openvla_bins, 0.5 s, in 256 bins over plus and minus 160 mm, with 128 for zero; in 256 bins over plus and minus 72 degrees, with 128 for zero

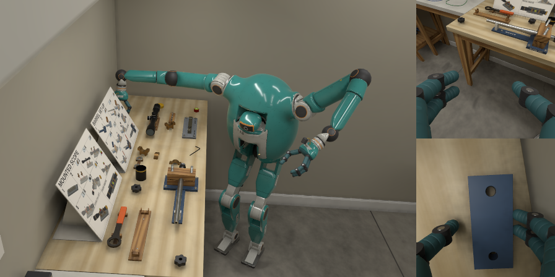R -533 -150 2510, -11 94 33, -98 -16 12, 72, tips 0 -45 145, 12 44 146, -12 44 146. L 348 124 1800, -78 62 -5, -42 -47 78, 71, tips 0 45 145, 12 -44 147, -12 -44 146. Base. Camera 1186, 7 -86 -50

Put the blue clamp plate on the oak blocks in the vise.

128 128 128 128 128 128 129 128 134 128 128 129 128 128 131 128 128 128 128 128 128 128 146 128 128 128 128 128 128 128 128 128 128 128 128
